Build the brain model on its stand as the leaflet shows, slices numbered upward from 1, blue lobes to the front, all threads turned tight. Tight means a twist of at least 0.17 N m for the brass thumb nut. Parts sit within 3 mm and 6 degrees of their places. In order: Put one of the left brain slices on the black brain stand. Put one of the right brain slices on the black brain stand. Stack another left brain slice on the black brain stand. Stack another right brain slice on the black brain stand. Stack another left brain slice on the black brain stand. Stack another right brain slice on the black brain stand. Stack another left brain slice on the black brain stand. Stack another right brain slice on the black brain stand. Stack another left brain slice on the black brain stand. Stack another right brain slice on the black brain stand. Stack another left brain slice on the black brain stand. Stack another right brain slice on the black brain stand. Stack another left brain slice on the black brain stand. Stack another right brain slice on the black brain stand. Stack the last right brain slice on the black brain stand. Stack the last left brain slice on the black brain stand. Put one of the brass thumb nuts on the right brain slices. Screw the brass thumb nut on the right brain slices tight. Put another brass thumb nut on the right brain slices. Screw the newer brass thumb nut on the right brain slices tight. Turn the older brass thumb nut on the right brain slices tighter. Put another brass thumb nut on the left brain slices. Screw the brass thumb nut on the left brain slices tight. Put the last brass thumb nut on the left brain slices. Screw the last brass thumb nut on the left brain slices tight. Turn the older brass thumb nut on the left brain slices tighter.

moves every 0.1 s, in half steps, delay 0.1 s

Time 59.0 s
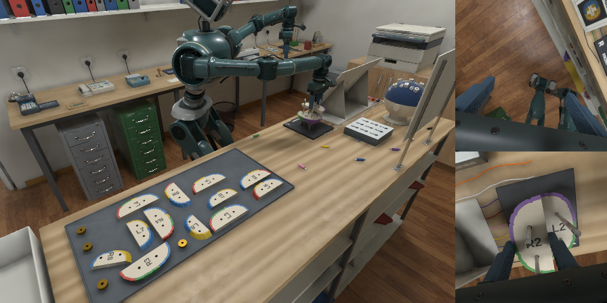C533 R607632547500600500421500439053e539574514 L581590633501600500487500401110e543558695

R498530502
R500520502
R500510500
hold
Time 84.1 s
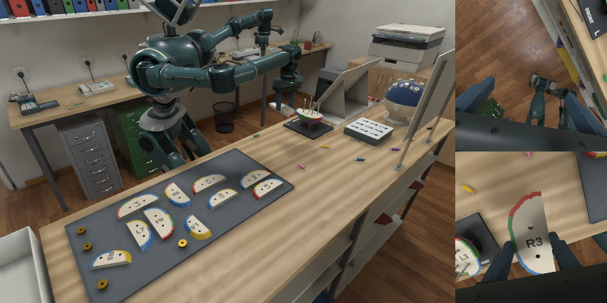C533 R561611504499600500414499449056e496566462 L546590605501600500487500401110e509558667

R554510569500482498500
R541508551500488498500
R527504531500492498500
R512502512
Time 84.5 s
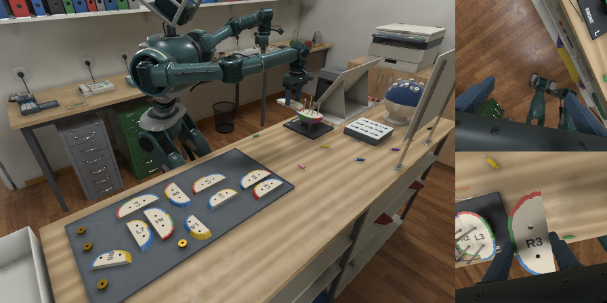C533 R571613519499600500421499439056e504566486 L546590605501600500487500401110e509558667

hold
hold
hold
B501502500
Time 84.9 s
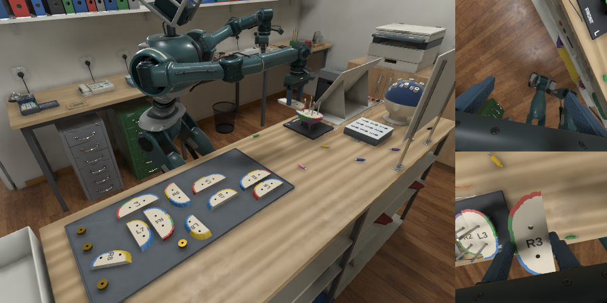C533 R572613519500600500421500438056e504566489 L546590605501600500487500401110e509558667

B504506500
B507511500
B511517500
B515523501
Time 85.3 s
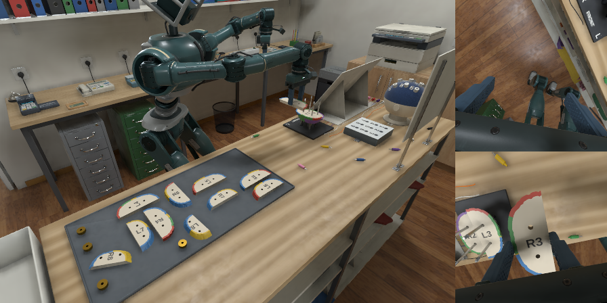C533 R575613522500600500421500438056e506566491 L549590607501600500487500401110e511558669

B518528501
B519531501
B521533500
B522534500
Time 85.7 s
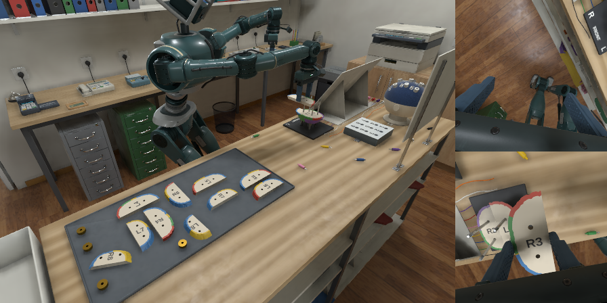C533 R587613532500600500421500438056e517566500 L561590618501600500487500401110e521558678

B521533501
B520532501
B518529501
B516525500
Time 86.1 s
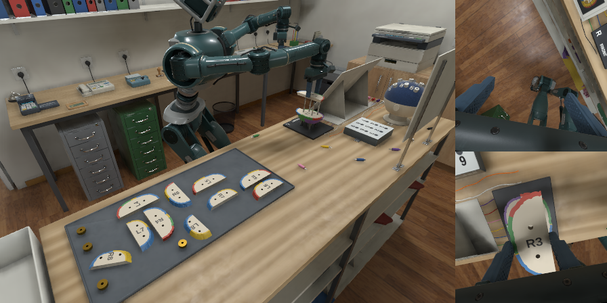C533 R601613543500600500421500438056e531566512 L574590629501600500488500401110e535558689

B513520500
B509514500
B505509501
hold
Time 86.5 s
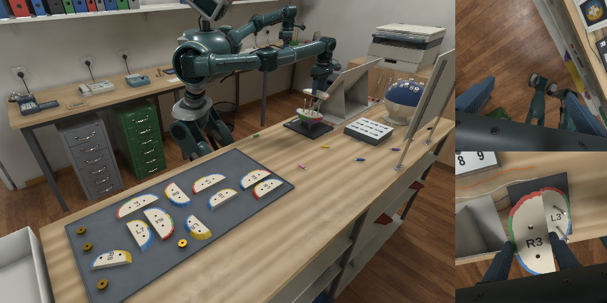C533 R608613550500600500421500438056e540566519 L582590635500600500488500401110e543558696

hold
hold
hold
hold
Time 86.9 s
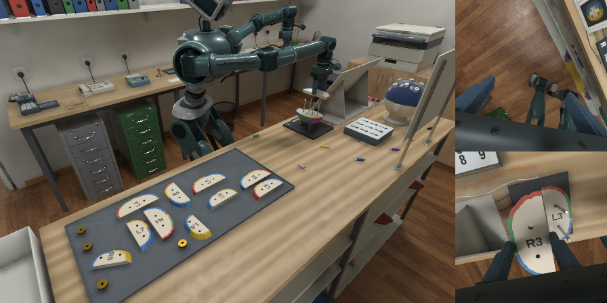C533 R608613550500600500422500438056e540566519 L582590635501600500488500401110e543558697

hold
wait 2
R498502496
R494504492
R494504490
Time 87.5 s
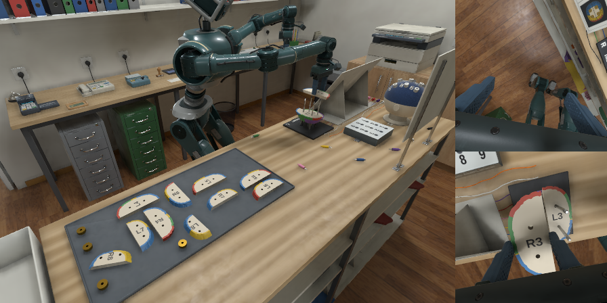C533 R608613550500600500422500438056e540566519 L582590636501600500488500401110e544558697

R494504490
R496506492500502500500
R498508496
R498510500
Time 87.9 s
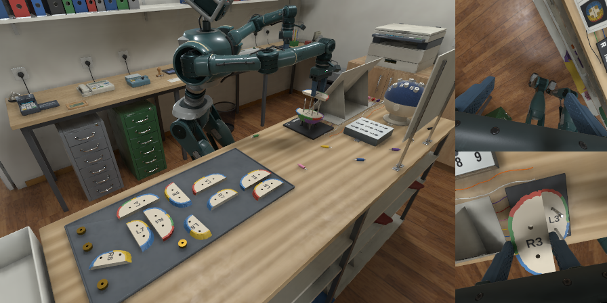C533 R607615548500600500421500438056e540567515 L582590636501600500488500401110e544558697

R498510500
R500510500
R500512500
R500512500
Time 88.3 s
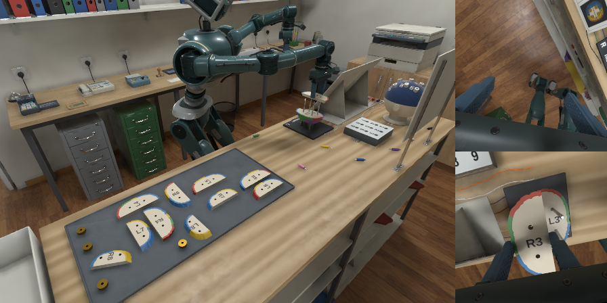C533 R607617548500600500421500439056e540568514 L582590636501600500488500401110e544558697

R500510500
R500508500
R500500500
hold
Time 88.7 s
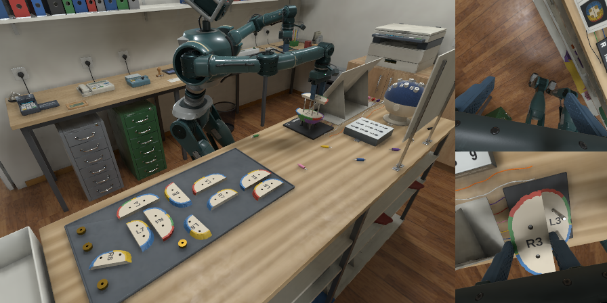C533 R607618548500600500421500439056e540569514 L582590636501600500488500401110e544558697

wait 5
R500500498
hold
R502498498
R502500500
R500504500
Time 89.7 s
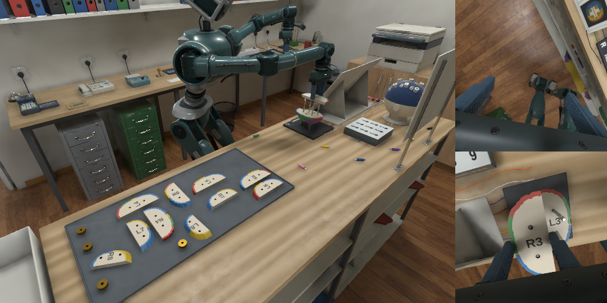C533 R607619547500600500421500439056e540569514 L582590636501600500488500401110e544558697

R498508500
hold
hold
hold
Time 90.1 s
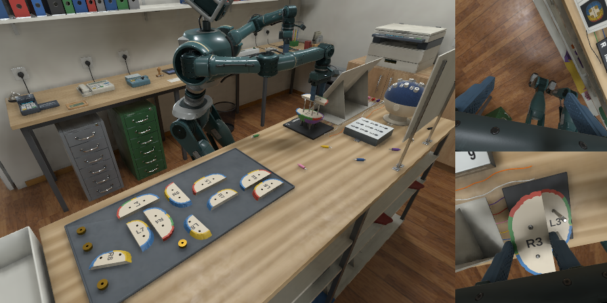C533 R607620547500600500421500439056e540570514 L582590636501600500488500401110e544558697

R500522500
R500548500
R500560500
R500558500
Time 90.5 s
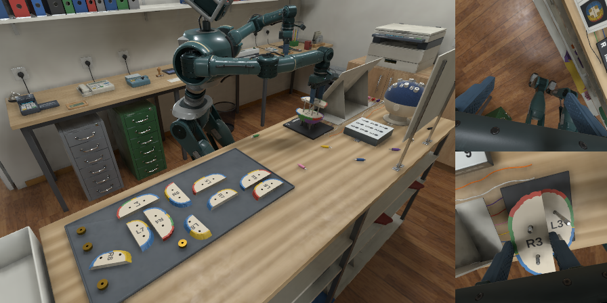C533 R607625547500600500421500439056e540572514 L582590636501600500488500401110e544558697

R500544500
R500526500
R500512500
hold
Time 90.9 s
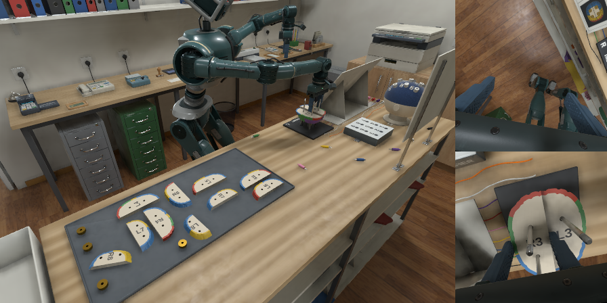C533 R607635547500600500421500439056e540577514 L582590636501600500488500401110e544558697

hold
hold
R500498500500500500510
hold
